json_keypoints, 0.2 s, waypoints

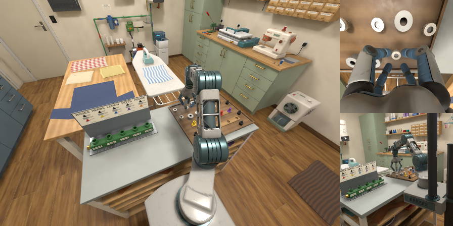R 618 -265 68, 0 0 -100, 70 72 0, 41, tips 0 -30 158, 30 0 158, 0 30 157, -30 0 158. Base. Head -23 46. Camera 15 131 703, 64 -27 -72, -39 -92 0
{"arm": {"points": [617.7, -265.2, 187.7, 596.2, -287.1, 67.7, 639.1, -243.1, 67.7], "thumb": [0.0, -30.4, 158.0], "index": [29.9, 0.0, 157.8], "middle": [0.0, 30.1, 157.3], "ring": [-30.1, 0.0, 157.5]}, "base": [0.0, 0.0, 0.000], "head": [-0.401, 0.799]}

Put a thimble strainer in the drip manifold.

{"arm": {"points": [617.4, -265.1, 166.6, 598.6, -284.8, 46.6, 636.9, -245.5, 46.6], "thumb": [0.0, -25.4, 155.9], "index": [23.9, 0.0, 155.8], "middle": [0.0, 25.1, 155.3], "ring": [-25.1, 0.0, 155.5]}}
